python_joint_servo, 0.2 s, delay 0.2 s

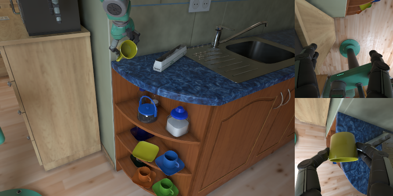R joints 34 6 -4 26 50 17 -51, 623 -370 631, 49 28 -83, 87 -25 43, 59, tips 0 -40 145, 12 35 146, -12 38 146. L joints -24 8 -5 16 9 31 90, 528 -78 719, 0 0 -100, -47 -88 0, 126, tips 0 75 145, 12 -74 147, -12 -74 147. Camera 1 -908 928, 69 47 -55, 58 -81 5
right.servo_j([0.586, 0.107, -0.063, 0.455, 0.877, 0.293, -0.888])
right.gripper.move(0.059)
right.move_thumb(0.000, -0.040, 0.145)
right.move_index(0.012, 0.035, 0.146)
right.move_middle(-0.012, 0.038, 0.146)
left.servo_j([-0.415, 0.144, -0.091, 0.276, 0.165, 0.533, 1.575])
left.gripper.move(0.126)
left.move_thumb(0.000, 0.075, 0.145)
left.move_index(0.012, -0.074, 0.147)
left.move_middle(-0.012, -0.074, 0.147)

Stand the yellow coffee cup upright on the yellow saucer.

right.servo_j([0.441, 0.077, -0.091, 0.539, 0.831, 0.166, -0.975])
right.gripper.move(0.044)
right.move_thumb(0.000, -0.005, 0.135)
right.move_index(0.012, 0.009, 0.140)
right.move_middle(-0.012, 0.009, 0.139)
left.servo_j([-0.415, 0.144, -0.091, 0.277, 0.165, 0.532, 1.575])
